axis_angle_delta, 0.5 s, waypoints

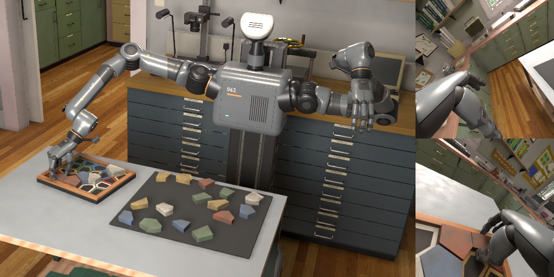R 532 -599 39, 14 -4 -99, 83 -54 14, 18, tips 17 22 123, 26 69 125, 6 45 63, -14 43 56. L 370 401 384, 0 0 -100, -96 -29 0, 96, tips 17 13 122, 29 -106 123, 6 -107 125, -18 -107 121. Base. Camera 1947 373 990, -87 -25 -42, -30 95 6

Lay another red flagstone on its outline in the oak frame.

right position: 0.0 0.0 1.0; gripper: 2.6; thumb: 0.0 -0.7 0.0; index: 0.1 0.7 0.0; middle: 0.0 0.0 0.2; ring: 0.0 -0.1 0.2
left position: 0.0 0.0 0.0
base: 0.0 0.0 0.0
